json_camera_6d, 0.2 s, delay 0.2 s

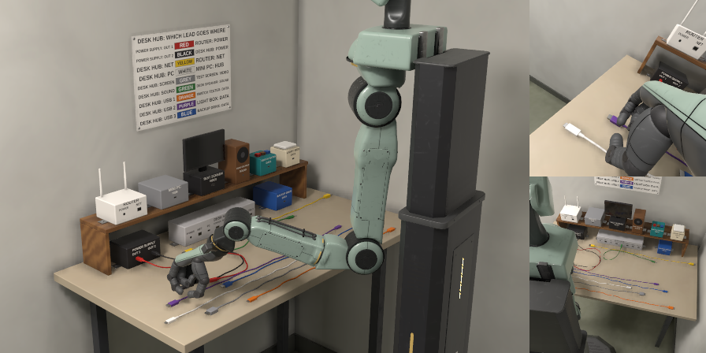R -214 326 2000, -15 98 13, -80 -20 57, 7, tips 22 37 129, 24 75 130, 8 52 89, -14 49 80. Base. Camera 1760, 0 -95 -32
{"arm": {"position": [-0.214, 0.326, 2.000], "rotation": [-0.588, 0.021, -0.808, -0.795, -0.195, 0.574], "gripper": 0.007, "thumb": [0.022, 0.037, 0.129], "index": [0.024, 0.075, 0.130], "middle": [0.008, 0.052, 0.089], "ring": [-0.014, 0.049, 0.080]}, "base": [0.000, 0.000, 0.000]}

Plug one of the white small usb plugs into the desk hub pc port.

{"arm": {"position": [-0.207, 0.337, 1.979], "rotation": [-0.662, -0.074, -0.746, -0.718, -0.221, 0.660], "gripper": 0.007, "thumb": [0.022, 0.038, 0.129], "index": [0.024, 0.075, 0.130], "middle": [0.008, 0.052, 0.089], "ring": [-0.014, 0.048, 0.079]}, "base": [0.000, 0.000, 0.000]}
